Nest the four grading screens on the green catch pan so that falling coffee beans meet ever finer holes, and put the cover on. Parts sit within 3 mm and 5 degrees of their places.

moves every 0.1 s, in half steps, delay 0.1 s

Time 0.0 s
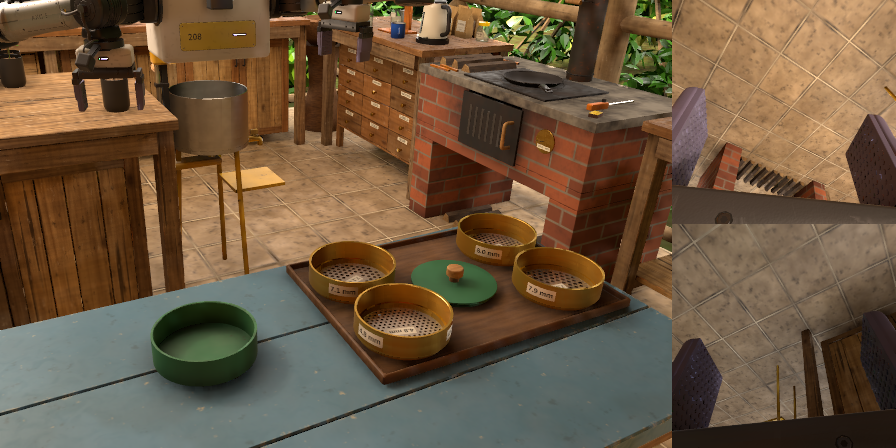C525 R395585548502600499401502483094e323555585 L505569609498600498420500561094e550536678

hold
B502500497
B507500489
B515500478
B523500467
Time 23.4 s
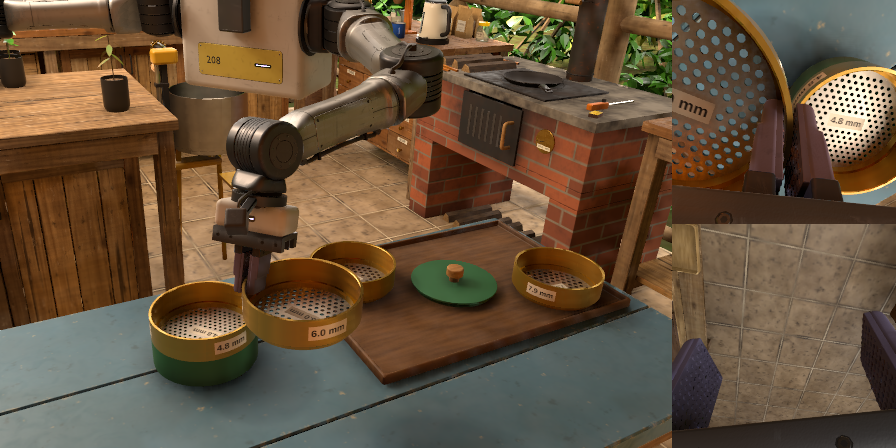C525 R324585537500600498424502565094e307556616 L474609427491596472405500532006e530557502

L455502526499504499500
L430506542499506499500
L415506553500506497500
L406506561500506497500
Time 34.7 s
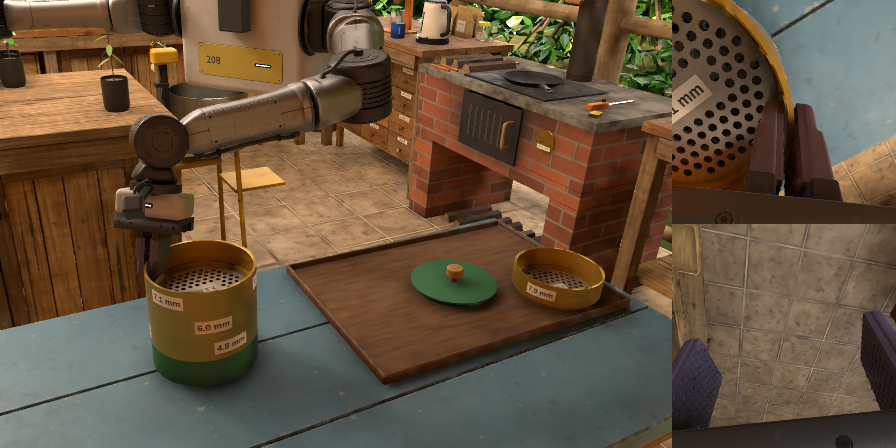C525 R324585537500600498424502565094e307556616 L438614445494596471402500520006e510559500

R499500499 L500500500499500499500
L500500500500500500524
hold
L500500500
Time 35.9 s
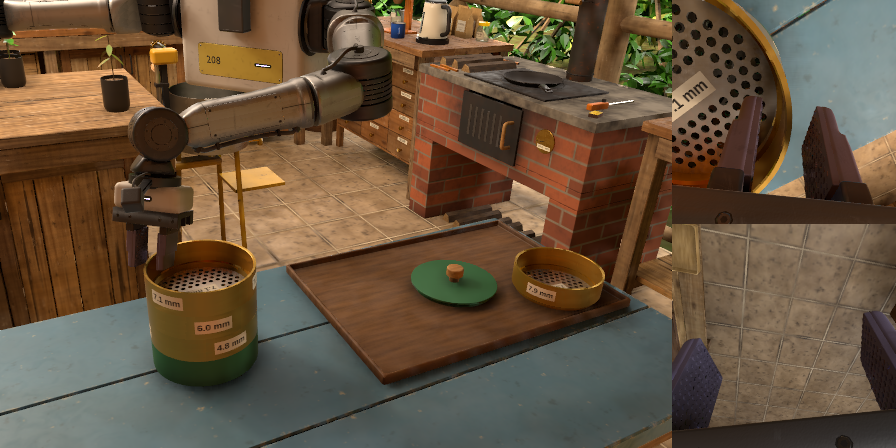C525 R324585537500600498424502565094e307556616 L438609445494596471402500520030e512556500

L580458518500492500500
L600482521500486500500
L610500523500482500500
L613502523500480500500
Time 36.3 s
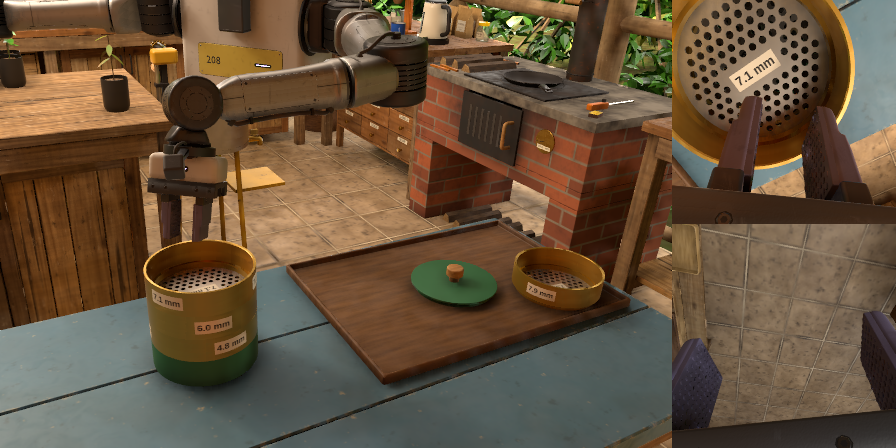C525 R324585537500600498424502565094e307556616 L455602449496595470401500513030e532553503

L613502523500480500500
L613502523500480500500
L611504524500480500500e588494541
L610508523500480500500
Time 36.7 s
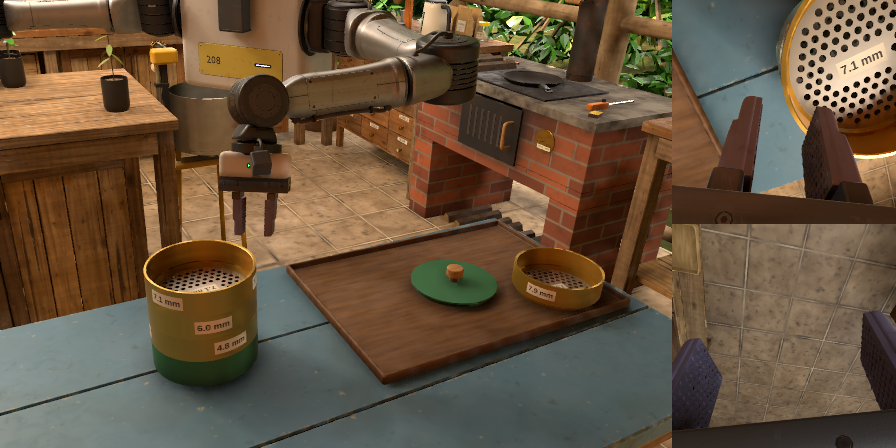C525 R324585537500600498424502565094e307556616 L479602454500595469400500498030e552552510

L610510523499480499500
L610514523499480499500
L610516523500480500500
L610518523500480500500
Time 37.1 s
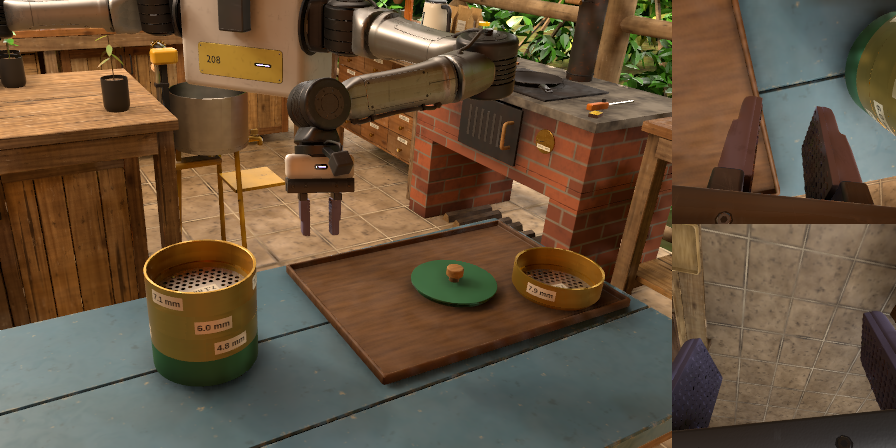C525 R324585537500600498424502565094e307555616 L502605459505595469401500484030e568553522

L610518523500480500500
L608518524499480499500
L608518524499480499500
L610520523500480500500
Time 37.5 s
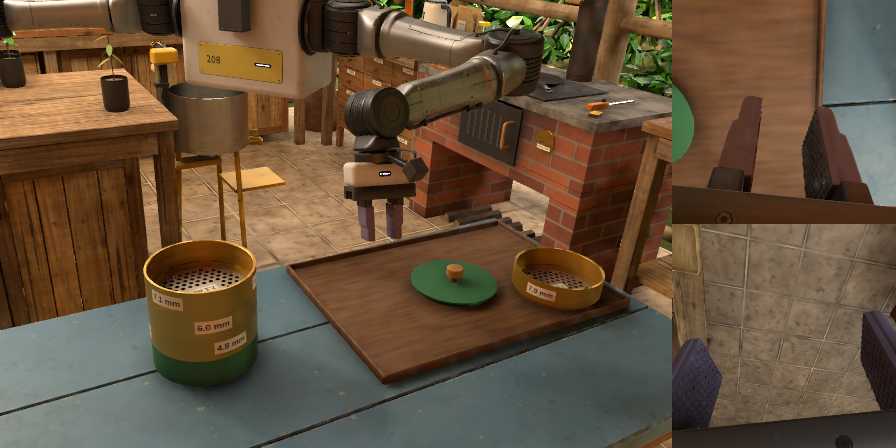C525 R324585537500600498424502565094e307555616 L525608464510595469405500470030e581553535

L610520523500480500500
L610518523499480499500
L608518524499480499500
L610518523499480499500
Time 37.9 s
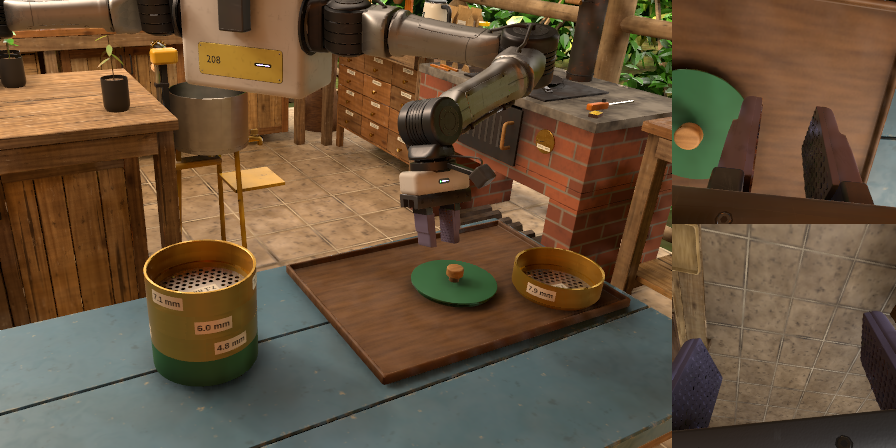C525 R324585537500600498424502565094e307555616 L548612469514594470410500456030e590553549

L610518523500482500500
L610518523500482500500
Re501500501 L608518524499480499500e520500550
L607518523499480499500e517500544
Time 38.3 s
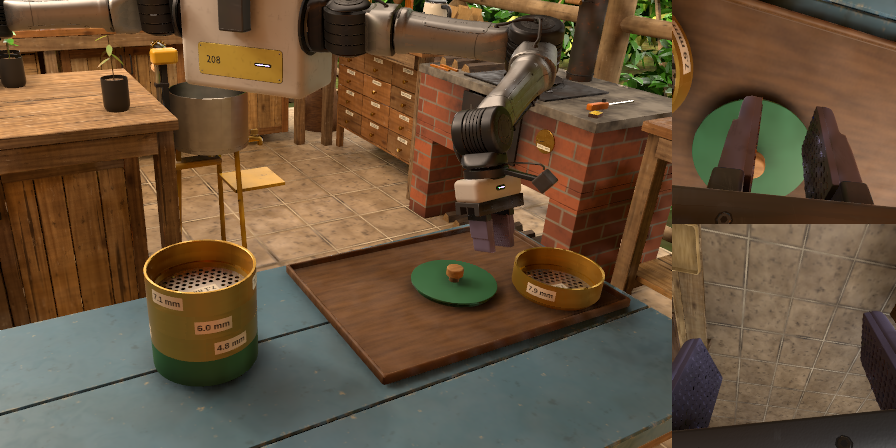C525 R324585537500600498424502565094e307555616 L571616474518594472417500444030e595551560

L601518522499480499500e513498537
L597518521499482499500e512496530
L579514516499486499500e508498523
L556508513500490500500e505498514
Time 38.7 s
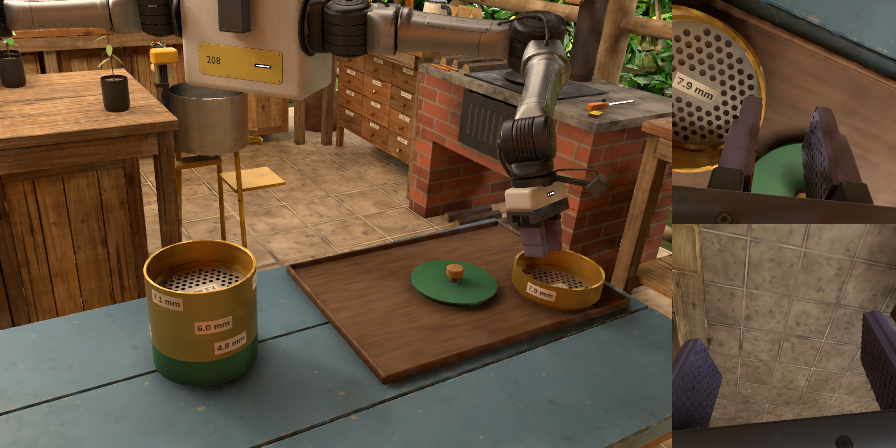C525 R324585537500600498424502565094e307555616 L592620479523594474425500433030e598551567

L531504506e504498507
L513502502e503500503
Le500500500
hold
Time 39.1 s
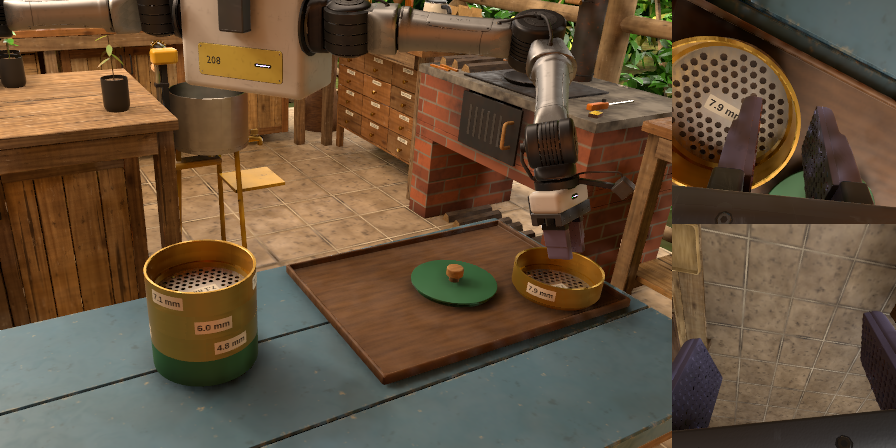C525 R324585537500600498424502565094e307555616 L597621480523594475427500431030e598551568

hold
hold
L499500501
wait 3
L486510502
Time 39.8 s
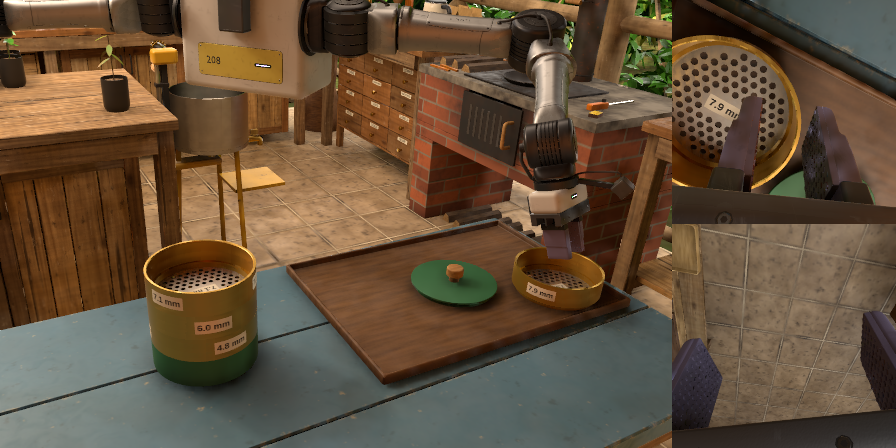C525 R324585537500600498424502565094e307555616 L597621480523594475427500431030e598550568

L469524505
L459544506
L463560505500498500500
L477564505
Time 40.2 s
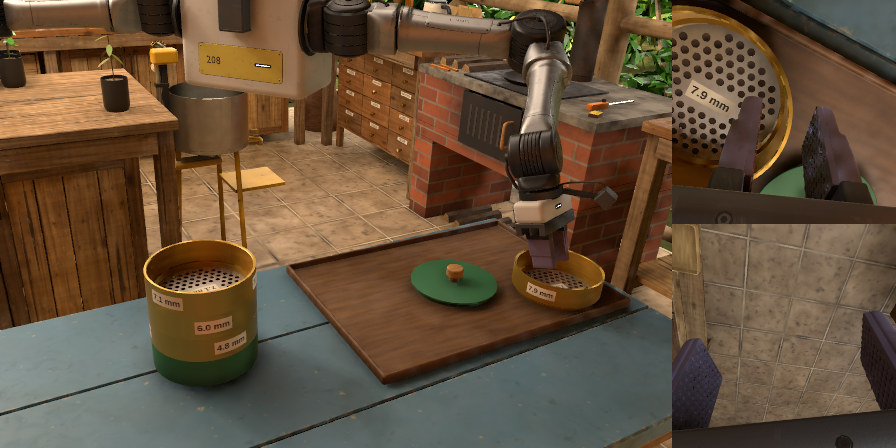C525 R324585537500600498424502565094e307555616 L590629481524594475428500431030e597551565

L491560503
L500544500
L500528500500500500470
L500514500
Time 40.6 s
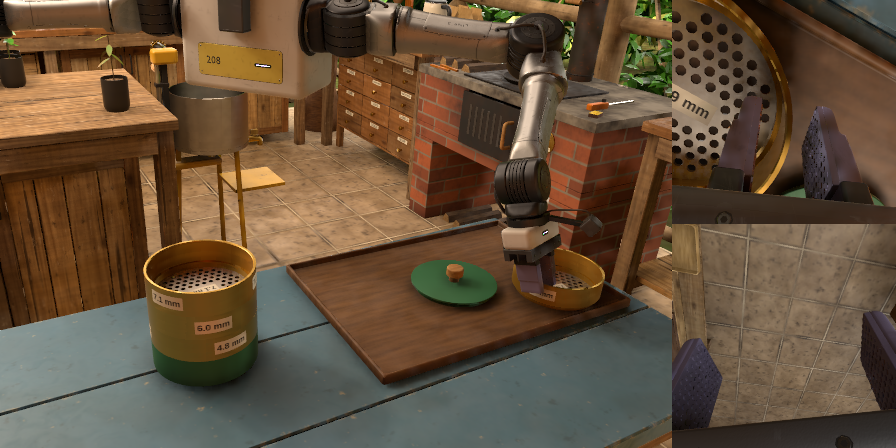C525 R324585537500600498424502565094e307555616 L589639481524594475428500431030e595552560

hold
L500502500
hold
hold
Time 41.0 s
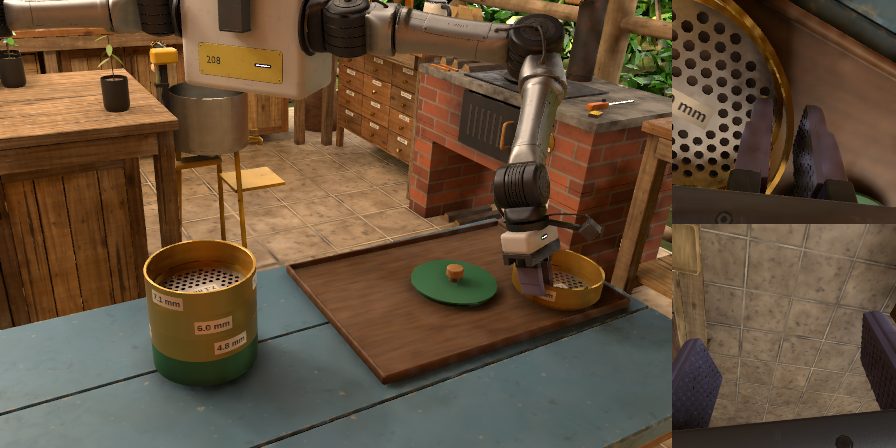C525 R324585537500600498424502565094e307555616 L589640481524594475428500431009e595553560

hold
hold
hold
L500482500
L500460500
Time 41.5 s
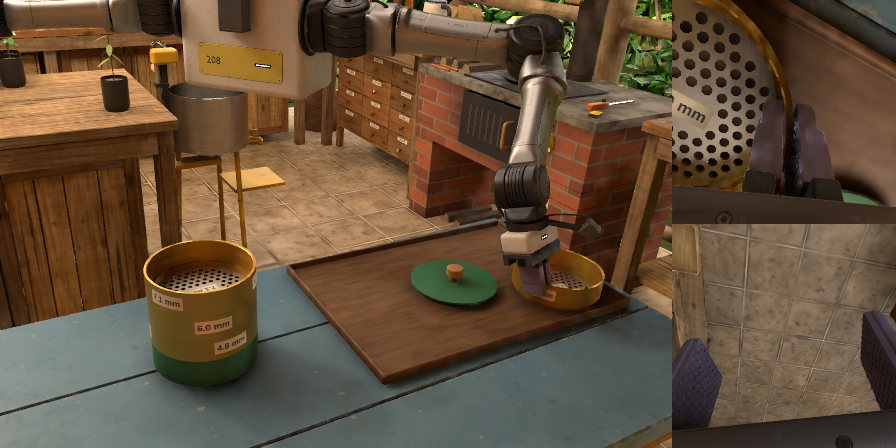C525 R324585537500600498424502565094e307555616 L589639482524594475428500431007e595552560

L499432499
L494414494501502499500e509494530
L468416484501512499500e504498513
L440428472500522500500e497502491
